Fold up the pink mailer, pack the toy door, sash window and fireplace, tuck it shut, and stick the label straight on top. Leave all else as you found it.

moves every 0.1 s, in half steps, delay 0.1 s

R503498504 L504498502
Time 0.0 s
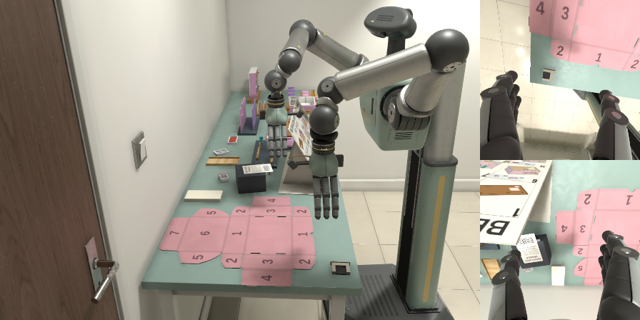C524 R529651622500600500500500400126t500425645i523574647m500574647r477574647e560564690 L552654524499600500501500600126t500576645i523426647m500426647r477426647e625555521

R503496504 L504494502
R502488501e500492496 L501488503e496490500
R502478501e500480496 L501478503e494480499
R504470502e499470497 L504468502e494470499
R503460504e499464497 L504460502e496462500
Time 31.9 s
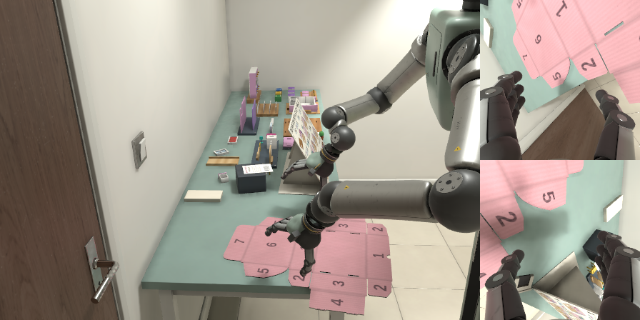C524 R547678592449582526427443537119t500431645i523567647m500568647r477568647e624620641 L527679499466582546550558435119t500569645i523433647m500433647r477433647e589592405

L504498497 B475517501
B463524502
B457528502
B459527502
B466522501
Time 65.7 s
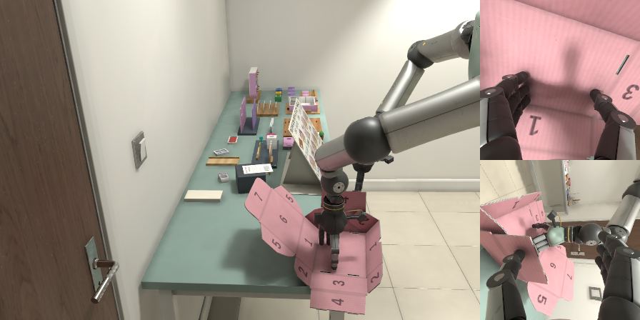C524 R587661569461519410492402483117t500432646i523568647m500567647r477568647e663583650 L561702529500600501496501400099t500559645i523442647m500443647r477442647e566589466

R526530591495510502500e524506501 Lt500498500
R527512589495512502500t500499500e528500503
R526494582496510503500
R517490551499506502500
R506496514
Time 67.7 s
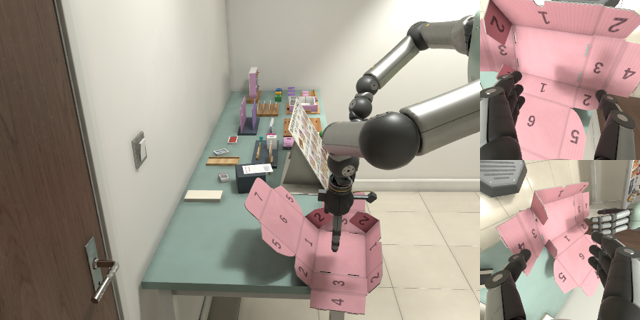C524 R583660574477578442469438428095t500443646i523557647m500556647r477556647e657566653 L560671513500593536479535409119t500569645i523433647m500432647r477433647e567575422

R483508471534502486500 L495492460534516503500m500501500
R484508470534500486500i500501500 L495492460534516503500
R484510470534500486500 L494492459535516502500e549498428
R483510471534502486500 L494494459535516502500
R483508471534502486500 L493496461532514503500
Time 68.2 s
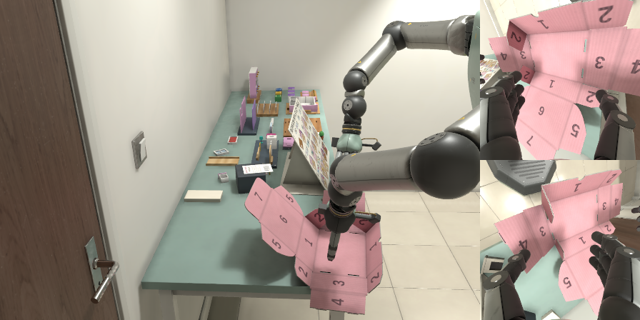C524 R578663567488595470461468413098t500441645i523558647m500557647r477557647e631564644 L557669502506578562465560428118t500569645i523433647m500433647r477433647e580575399

R484510470534502486500 L492500462532514503500
R484512470533502487500 L483508467535512502500
R484516465532500489500 L475518470537510503500
R484524456526500493500 L466530474537508503500
R483534445519500498500 L459540480535506502500
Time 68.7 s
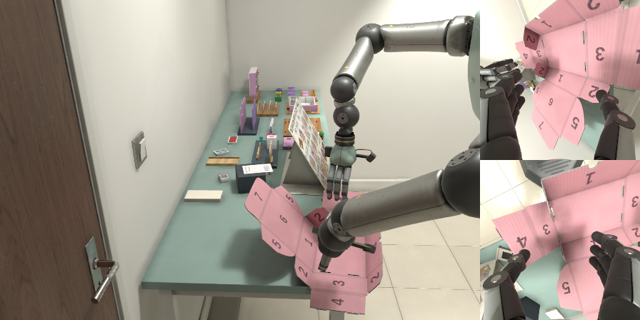C524 R573669557497600498459497409098t500441645i523558647m500557647r477557647e605564621 L550674494511554583457578455119t500569645i523433647m500433647r477433647e587580394

R485548435513500502500e444530410 L453548483535504502500
R485554430504500504500e458538417 L451550487535502502500
R489558441501500507500e473540433 L454548489533502501500
R494560457 L458544490530502502500
R497568470500500504500 L470534492521500502500
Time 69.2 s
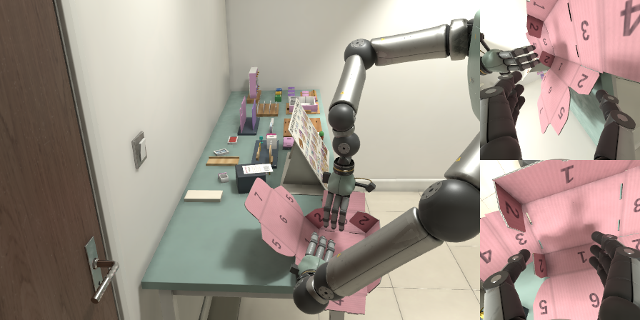C524 R569683542495600502459499409098t500441645i523558647m500557647r477557647e595574601 L538686490514528595456587480119t500569645i523433647m500433647r477433647e585601410

R499582484 L488516496511500501500
R502580492
R502558496
R503536499
R504526502
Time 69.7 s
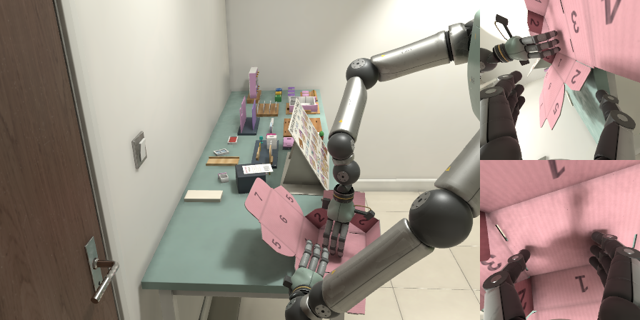C524 R568701539493600502459499409098t500441645i523557647m500557647r477557647e596586594 L536688489514524596455588485119t500569645i523433647m500433647r477433647e585606415

R501518503
R504518504
hold
hold
Rt500500501i500502501
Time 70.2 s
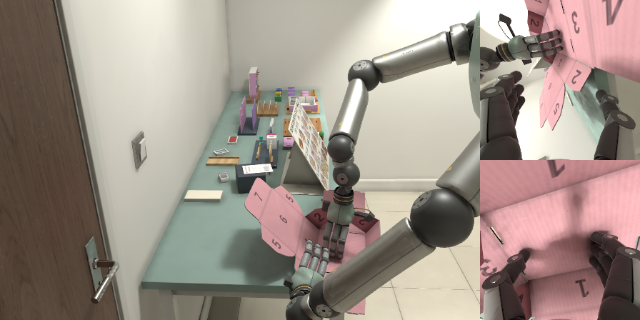C524 R568701539493600500459498409099t500441644i523556646m500557647r477557647e596586595 L536688489514524596455588485119t500569645i523433647m500433647r477433647e585606415

hold
L502496505
Ri500503501 L507492530
L512488557497498501500
L519480556497496496500
Ri500504501 L528470538497494492500
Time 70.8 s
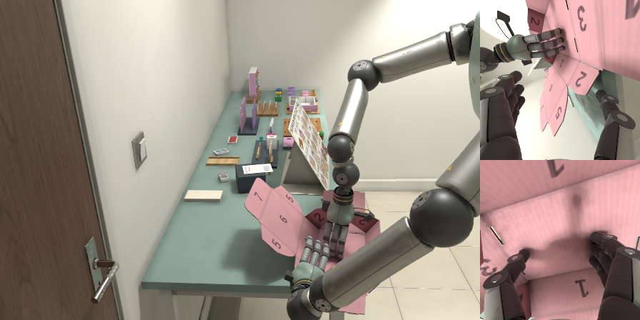C524 R568701539494600500459498409099t500441645i523556646m500557647r477557647e596586595 L539685498513525596456588483119t500569645i523433647m500433647r477433647e585604414

L535460524498492486500
L539450521498488481500
Ri500504501 L533454532499486479500
Ri500505501 L528464547500486478500t500498501e512492481
L521478562500488478500
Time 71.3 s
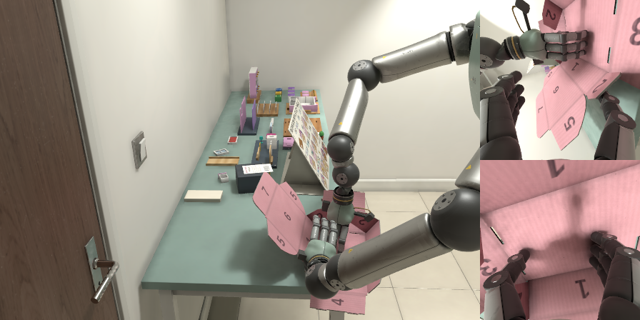C524 R568701539494600500459498409099t500441645i523556647m500557647r477557647e596586595 L546675505507525597472593478120t500571644i523433647m500433647r477433647e590600403

L509490567500488482500
L497506565500488482500
Ri500505500 L486518560500488482500t500497501
Ri500506500 L478526549501490485500t500497501
L472526538499492488500
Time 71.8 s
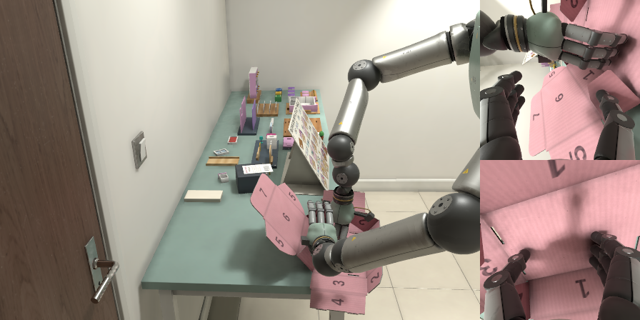C524 R568701539494600500459498409098t500441645i523557647m500557647r477557647e596586595 L545677523500524597493597476118t500569645i523433647m500433647r477433647e589607411

L480518522499496493500
L494506508
Ri500506499
Lt500501500
Ri500507499
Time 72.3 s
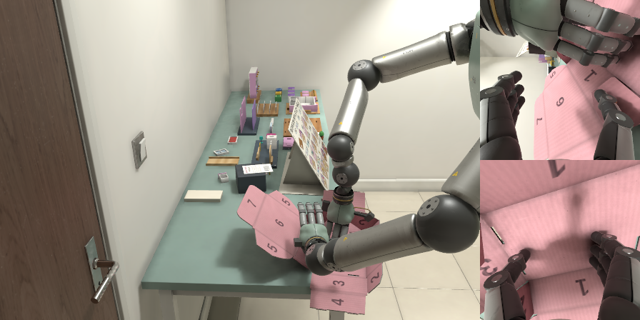C524 R568701539494600500459498409098t500441645i523557647m500557647r477557647e596586595 L543679525499525597497597475116t500567646i523433647m500433647r477433647e588609415

hold
Lt500502500
Rt500499500 Lt500502499
hold
L503498499t500502499
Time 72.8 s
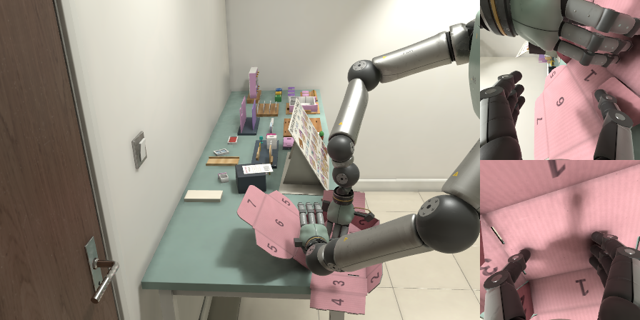C524 R568701539494600501459498409098t500441645i523557646m500557647r477557647e596586595 L543679525499525597497597475117t500568646i523433647m500433647r477433647e588609415

Ri500507500 L514486485499502506500
L527474469500508513500t500502499
L528470452501510516500
Rt500498500 L520476445501512516500
L508488439501512516500t500499500
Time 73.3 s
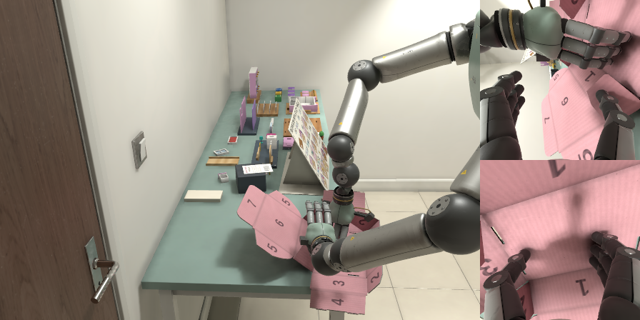C524 R568701539494600501459498409098t500441645i523557646m500557647r477557647e596586595 L548674515502525597484596476119t500570644i523433647m500433647r477433647e590602405

L497500443501512516500
L495502460501508512500
Ri500508500
hold
hold
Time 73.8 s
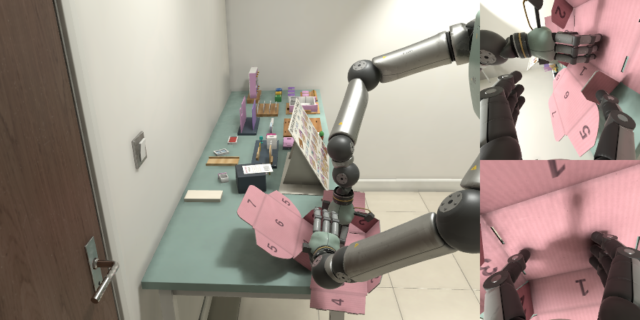C524 R568701539494600500459498409098t500441645i523557647m500557647r477557647e596586595 L548674507506525597475594478118t500569645i523433647m500433647r477433647e590600402

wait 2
Rt500498500 L499500502
hold
Ri500509500
Rt500497500
Ri500509499
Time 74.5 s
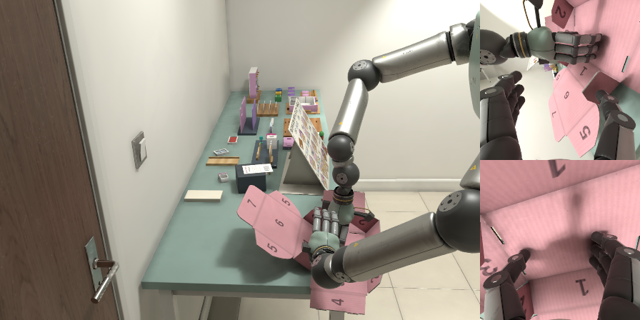C524 R568701539494600500459497409098t500441645i523557647m500557647r477557647e596586595 L547674507506525597476594478118t500569645i523433647m500433647r477433647e590600402

hold
L512502484499502502500
L539506448501508503500
Ri500504500 L561510421502510501500
Ri500503500 L569512416501510498500
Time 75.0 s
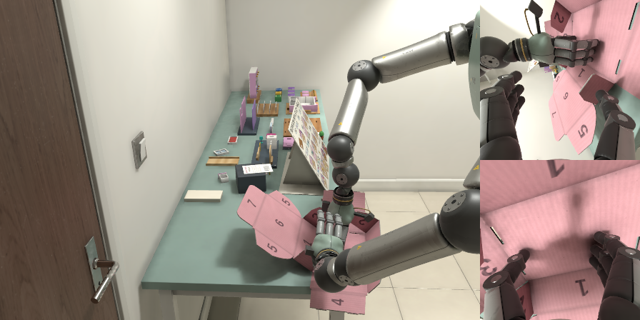C524 R568701539494600501459498409099t500440645i523561646m500557647r477557647e596586594 L555675497510524596474594479118t500569645i523433647m500433647r477433647e594597396

R504516504i500502500 L572514426502506492500e527480464
L577518435501500480500
Rt500499501i500501500 L584524448501496471500
L581526467501494471500
Ri500500501 L571526493499496475500
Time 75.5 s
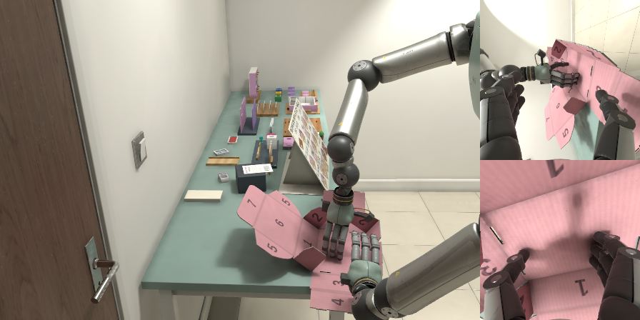C524 R568701539494600501459498409100t500440645i523560646m500557647r477557647e596586594 L576681480513521597491598480118t500569645i523433647m500433647r477433647e604594387

L543512535
Ri500499501 L514500558
Rt500500499 L485488553499504502500
L464482542497508501500
Rt500504500i500497501m500499500r500498500 L454478540497510501500
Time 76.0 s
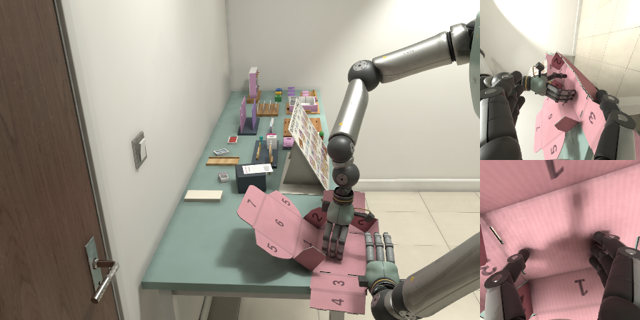C524 R568701539494600501459498409100t500440645i523560646m500557647r477557647e596586594 L579681490516521596496598479119t500569644i523433647m500433647r477433647e601597391

Rt500508501i500495501m500497500r500496500 L459478547497512501500t500499501
Rt500507501r500497500 L472480557497514501500
Rt500506501m500498500r500499500 L487486563495512502500
Rt500505501m500499500r500501500 L504492564495512502500
Rt500504501i500495501 L523498563496514503500e467506539
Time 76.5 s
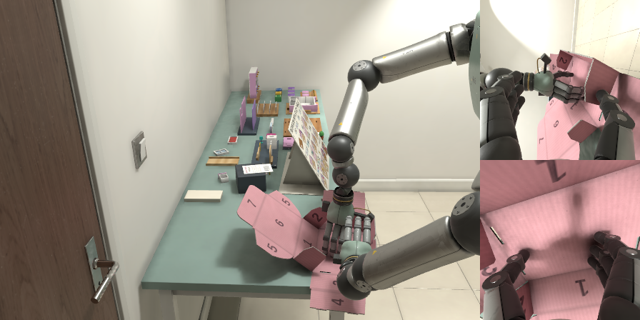C524 R568701539494600501459498409098t500440644i523561646m500556647r477554647e596586594 L572677504526525593493597476119t500570645i523433647m500433647r477433647e591598400

Rt500503501m500501500r500502500 L539506553497514501500t500498501e473508536
Ri500496501 L546512543497514501500
Rt500502501 L550518529497512501500
L543516517497508501500
Rr500501500
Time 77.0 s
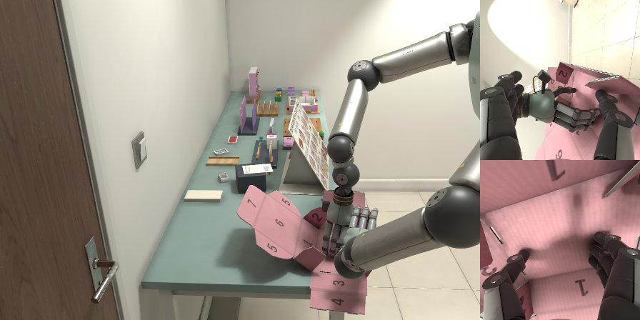C524 R568701539494600501459498409098t500440645i523561645m500556647r477556647e596586594 L583680516537528589489596475118t500568646i523433647m500433647r477433647e587601407

L507502504500502500500
hold
hold
Rt500502500
Lt500501499
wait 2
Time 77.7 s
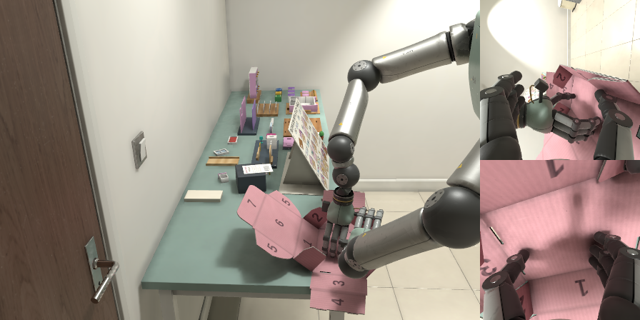C524 R568701539494600501459498409098t500440644i523561645m500556647r477557647e596586594 L584681516538528588489596475118t500568645i523433647m500433647r477433647e587601407

hold
L489494495500496500500
L467486486501492498500
L452482476503488499500
L452484465503486499500t500501500
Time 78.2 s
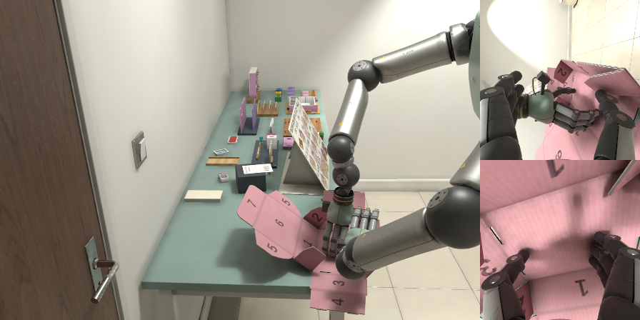C524 R568701539494600501459498409098t500440644i523561645m500556647r477557647e596586594 L576678512532526591491596475118t500569645i523433647m500433647r477433647e588599404

L461492452503486499500
L475496443505486498500
L486500451503490499500
L496500476
L499500497500498500500
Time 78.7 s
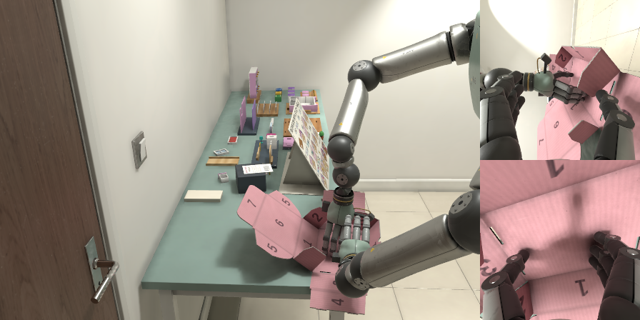C524 R568701539493600501459498409098t500440644i523561645m500556647r477557647e596586595 L571677501525524594494597477119t500570645i523433647m500433647r477433647e593597397

hold
hold
hold
L494494481496496485500
L486490462493494470500
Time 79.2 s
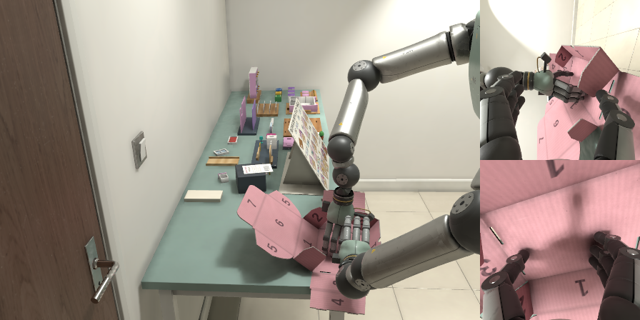C524 R568701539494600501459498409098t500440644i523561645m500556647r477557647e596586594 L570677498524524594502597475119t500570645i523433647m500433647r477433647e594597396

L481488453491492464500
L482488455491492464500
L484492461491492464500
L483494467491492464500
L482500473489492463500
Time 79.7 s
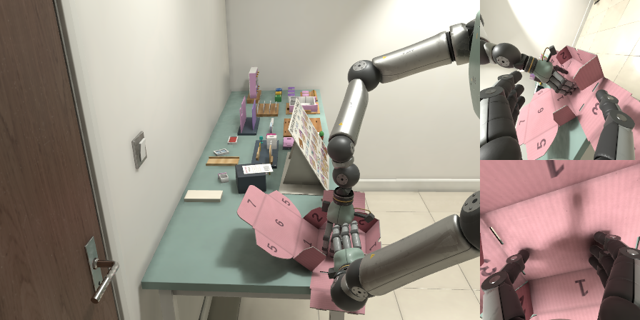C524 R568701539493600501459498409099t500440644i523561645m500556647r477557647e596586594 L565674487525524594533589469119t500570645i523433647m500433647r477433647e595594393

L481504484488494465500
L483510494490494466500
L483512498491494464500
L484514501489494463500
L482514500488492465500
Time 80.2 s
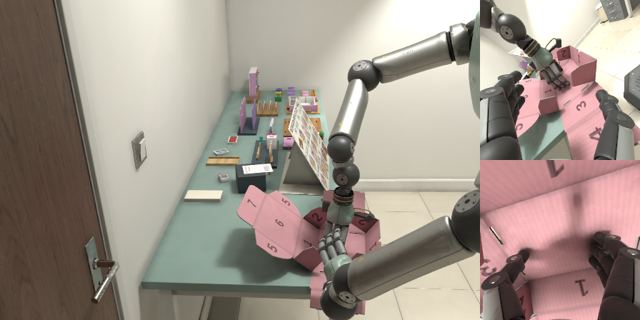C524 R568701539494600501459498409099t500440644i523561645m500556647r477557647e596586594 L560678484527524593565567464119t500570645i523433647m500433647r477433647e593597397

L484516501490492466500
L485516499491494464500
L482514500490494466500
L481514502488492465500
L484514501489492463500
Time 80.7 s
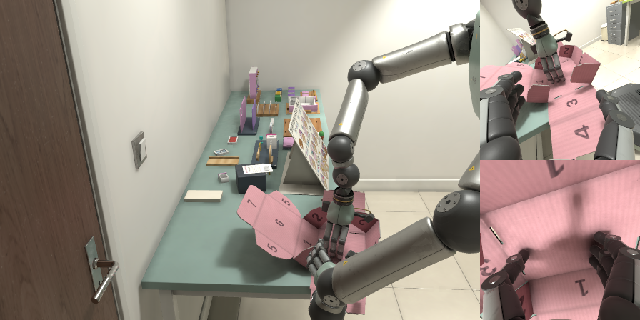C524 R568701539494600501459498409099t500440644i523561645m500556647r477557647e596586594 L555682484528523593584541464119t500570645i523433647m500433647r477433647e589601405

L484514501489494463500
L484514501490494466500e480510537
L482514500490492466500e481512538
L485516499490492466500e481514542
L484514501489494463500e480514550
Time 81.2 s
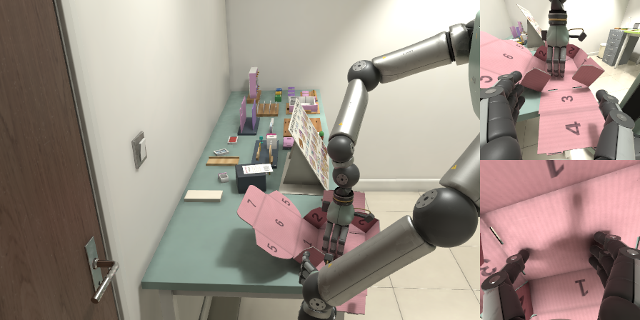C524 R568701539493600501459498409099t500440644i523561645m500556647r477557647e596586594 L551686483529521593595507468119t500570645i523433647m500433647r477433647e584605415

L482514500489494463500
L484514501489494468500
L490506502494496481500
hold
hold
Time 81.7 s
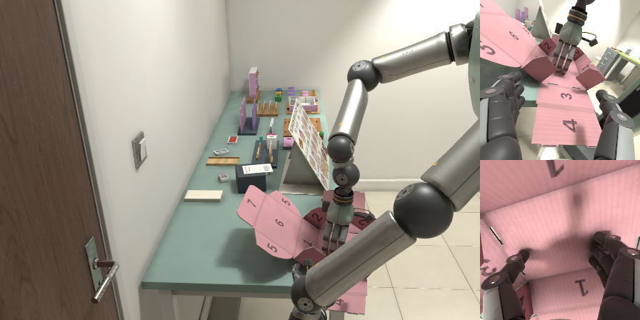C524 R568701539494600501459498409099t500440644i523561645m500556647r477557647e596586594 L547689483531521593595483473119t500570645i523433647m500433647r477433647e581607425

hold
hold
L504500502
hold
hold
hold
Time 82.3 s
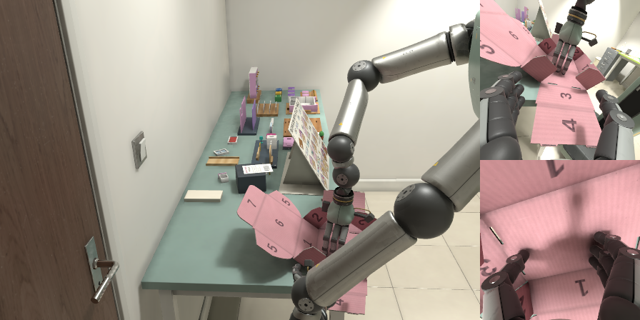C524 R568701539493600501459498409099t500440644i523561645m500556647r477557647e596586594 L547689483531521593595483473119t500570645i523432647m500433647r477432646e581607424

Lt500502499i500498499m500498499r500498499
Lt500510496i500489496m500488496r500489496
Lt500522489i500477490m500477490r500478491
Lt500527484i500472485m500471485r500471485
Lt500522485i500478487m500476485r500478487
Lt500515489i500486490m500486490r500486490
Lt500509492i500493495
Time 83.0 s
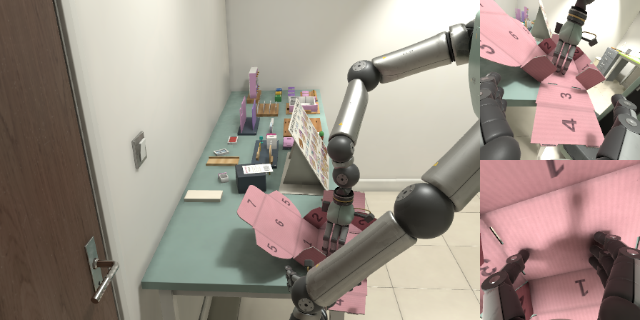C524 R568701539493600501459498409099t500440644i523561645m500556647r477557647e596586594 L547689483531521593595483473126t500597629i523401631m500400630r477401631e581607424

Lt500505496
hold
L488502523499502497500
L462510559497504492500
L457510583497508492500e493534631
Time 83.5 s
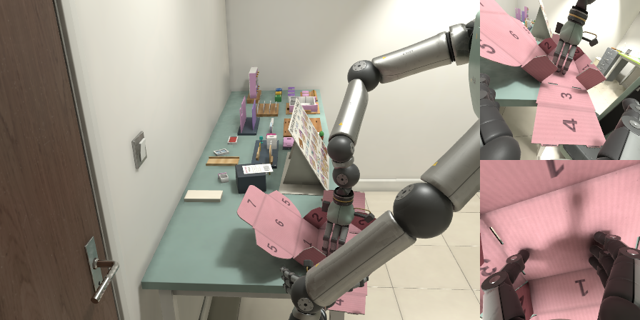C524 R568701539493600501459498409099t500440644i523561645m500556647r477557647e596586595 L545690486532520593594482472126t500602625i523398629m500399629r477399630e579610435

L474506585497510496500e510534605
L497508574498508499500e520532581
L512508566499508502500e522528555
L521506553501508503500e514516525
L527508531502506505500e498498481
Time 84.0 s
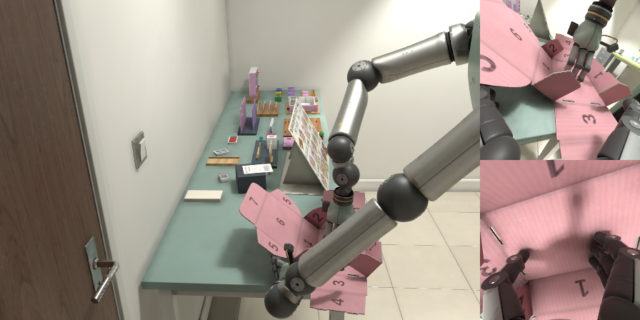C524 R568701539493600501459498409099t500440644i523561645m500556647r477557647e596586594 L542693507541521589591479463126t500603625i523398629m500399629r477399630e583617454

L537508511504504506500
L539506493504504506500
L545506486505506509500
L545504486505506509500
L543504486503504508500
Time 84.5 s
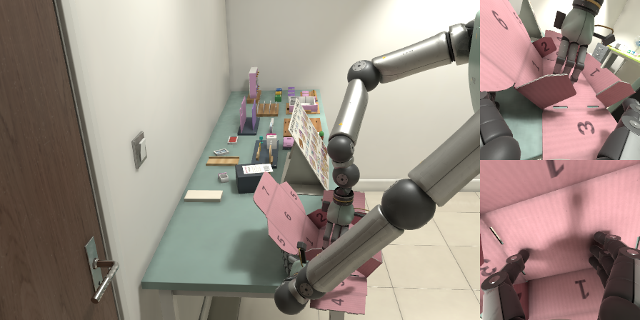C524 R568701539493600501459498409099t500440644i523561645m500556647r477557647e596586594 L553695507544521587590487458126t500603625i523398629m500399629r477399630e581613438

L543506486503504508500
L541508489506502510500
L536510495509496513500
L529508505512488512500
L518504513517478506500
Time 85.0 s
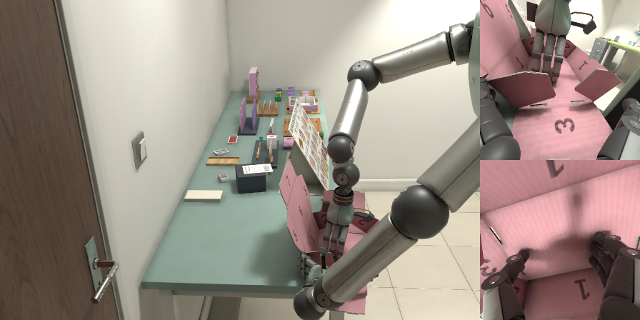C524 R568701539494600501459498409099t500440644i523561645m500556647r477557647e596586594 L561697504541520589591498458126t500603625i523397628m500399629r477399630e584612427

L507502517517472502500
L502500519516476499500
L499498515512482499500
L500500509
hold
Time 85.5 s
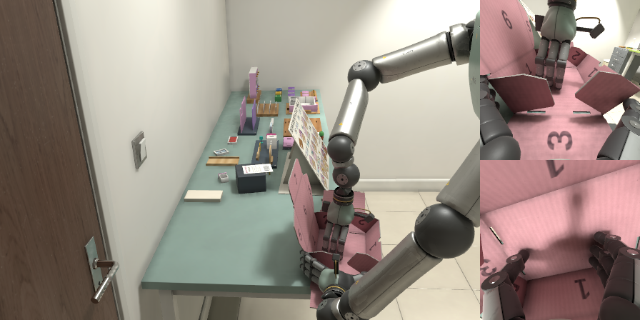C524 R568701539493600501459498409099t500440644i523561645m500556647r477557647e596586594 L562697508523508597597503477126t500603624i523397628m500399629r477399630e593619424

hold
L502498505
hold
Lt500498501
hold
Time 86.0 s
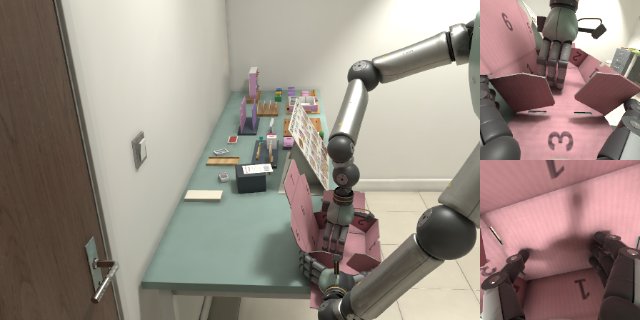C524 R568701539493600501459498409099t500440644i523561645m500556647r477557647e596586594 L562697508523508597597503477126t500603624i523397628m500399629r477399630e593619424

hold
hold
hold
L500500504m500501500r500501500
L499500506t500501500m500505503r500505503
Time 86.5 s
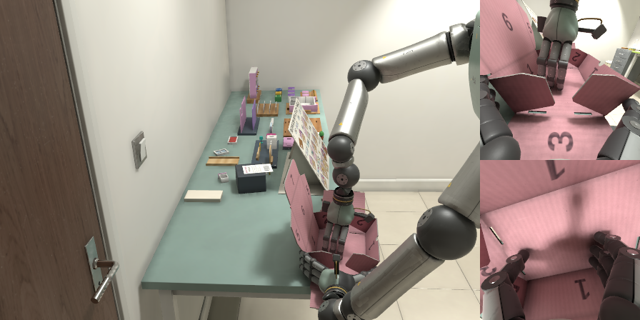C524 R568701539493600501459498409099t500440644i523561645m500556647r477557647e596586594 L562697508523508597597503477126t500602625i523397628m500400630r477400630e593619425

Lm500508505r500508505
Lm500509506r500509506
Lm500511507r500511507
Lm500499499r500511507
L503498504r500510507
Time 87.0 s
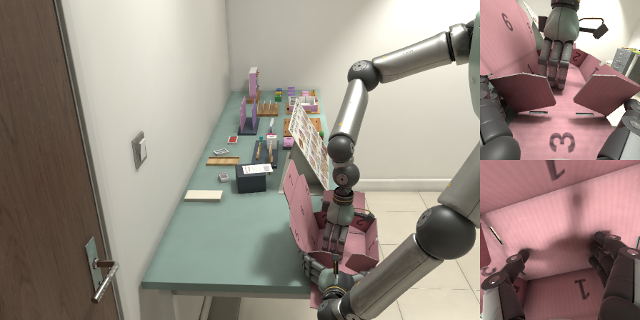C524 R568701539493600501459498409099t500440644i523561645m500556647r477557647e596586594 L561697508523508597597503477126t500604624i523398628m500408635r477414639e593619425

Lr500510507
Lt500496503i500501501m500501501r500501500
Lt500491507i500504504m500505503r500503501
Lt500487510i500507505m500508505r500506502
Lt500488509i500507505r500509503
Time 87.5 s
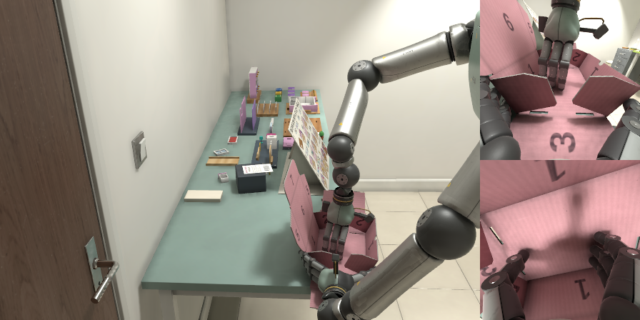C524 R568701539493600501459498409099t500440644i523561645m500556647r477557647e596586594 L561697508523508597597503477126t500600627i523399630m500408635r477415640e592619425

Lt500489508i500508505m500508504r500511505
Lt500491506m500507504r500511505
Li500506503m500506503r500511505
Lt500493504i500505503m500505503r500511505
Lt500494504i500504502m500504502r500512505
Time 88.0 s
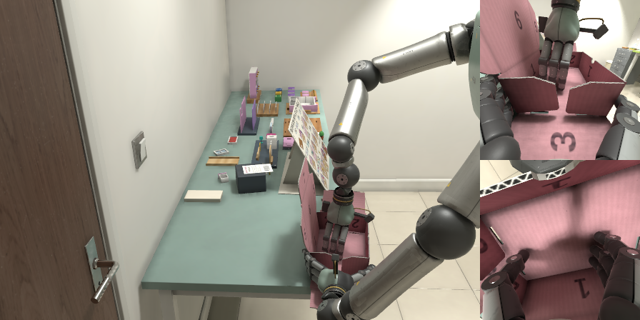C524 R568701539493600501459498409099t500440644i523561645m500556647r477557647e596586595 L561697508523508597597504477126t500591634i523409636m500416639r477421643e592619425

Lt500494505i500504502m500505503r500513506
Lt500494504r500513505
Lt500494504i500504502m500504503r500514506
Lt500493504i500504502m500504502r500515506
Lr500516506
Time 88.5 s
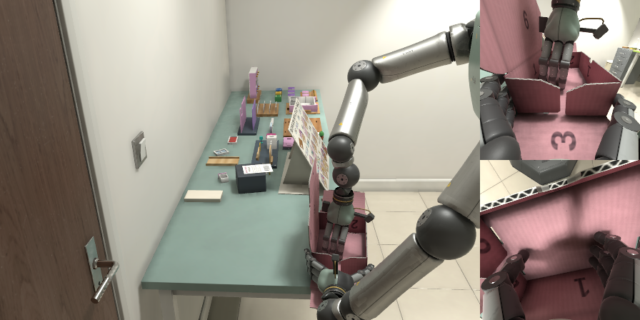C524 R568701539493600501459498409099t500440644i523561645m500556647r477557647e596586595 L561697508522508597597504477126t500589635i523415639m500421643r477424645e592619424

Lt500493504i500503501r500516506
Lt500494504m500504502r500514505
Lt500492505i500504502m500506503r500517506
Lm500506503r500518506
R505504507t500505501i500495501m500499500r500497500 Lt500491505i500503502m500506503
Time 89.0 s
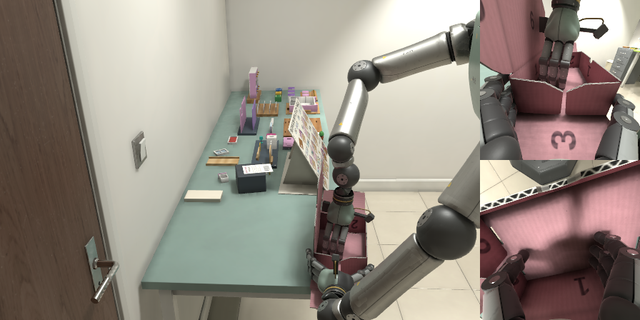C524 R568701539494600501459498409099t500440644i523561645m500556647r477557647e596586595 L561697508522508597597504477126t500589636i523420642m500425645r477425646e592619424

R504466506t500512502i500491502m500494501r500493501e493474505 Lt500490506i500503502m500506503r500518505
R504422506t500521502i500487502m500490501r500489501e488446516 Lm500507503
R503398508t500525499i500486501m500487500r500487500 Lt500489506
R508400515498498499500t500520499i500489501m500489500r500490500 Lt500485508i500504502m500510504r500518503
R512430521496496500500t500488499i500502499m500502499r500503499
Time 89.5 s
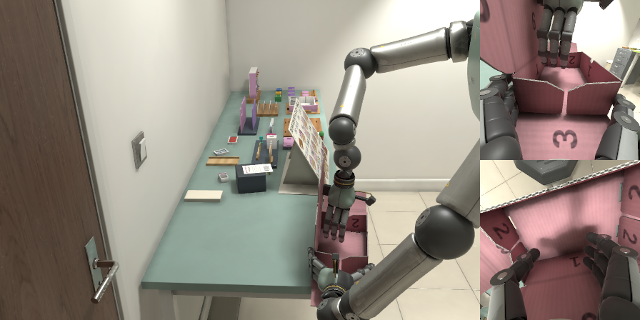C524 R569683541493600501459498409062t500464645i523545647m500543647r477543647e595574601 L561697509523508597597504477126t500591635i523423644m500427646r477428647e592619424

R508470515t500485499i500502499m500502499r500503499
Rt500490499i500498499m500499499r500499499
Rt500502500i500492500m500493500r500493500 Li500501501r500515504
R502498501t500508500i500490500m500490500r500490500 L502498501500500500500
Rt500511500i500489500m500489500r500489500
